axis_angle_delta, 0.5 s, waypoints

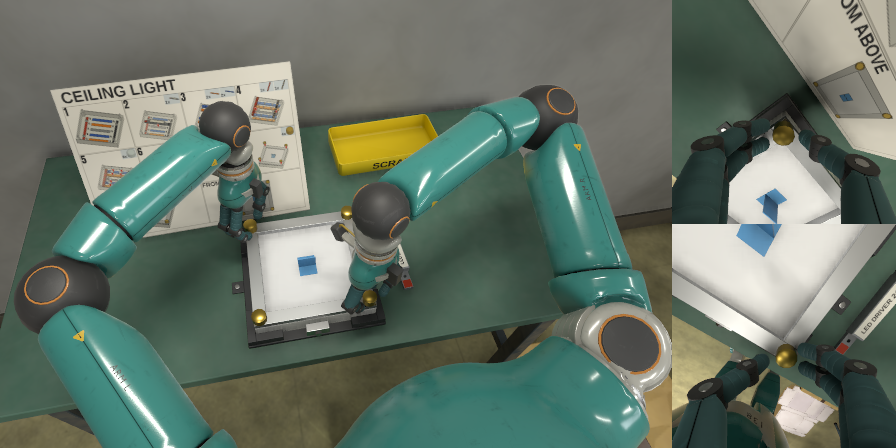R 341 -38 76, 0 -2 -100, 40 -92 2, 31, tips 0 -25 145, 12 23 146, -12 23 147. L 570 98 74, 0 0 -100, 60 -80 0, 31, tips 0 25 145, 12 -23 146, -12 -23 146. Base. Camera 65 158 738, 53 -25 -81, -41 -91 1

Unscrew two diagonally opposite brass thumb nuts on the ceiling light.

right position: 0.2 -0.1 0.0; rotation: 0.00 -0.02 -1.00 62.8; gripper: 3.1; thumb: 0.0 -0.1 0.0; index: 0.0 0.0 0.0; middle: 0.0 0.0 0.0
left position: -0.2 -0.1 -0.1; rotation: 0.00 -0.01 -1.00 62.8; gripper: 3.1; thumb: 0.0 0.0 0.0; index: 0.0 0.0 0.0; middle: 0.0 0.0 0.0
base: -0.1 0.1 0.0
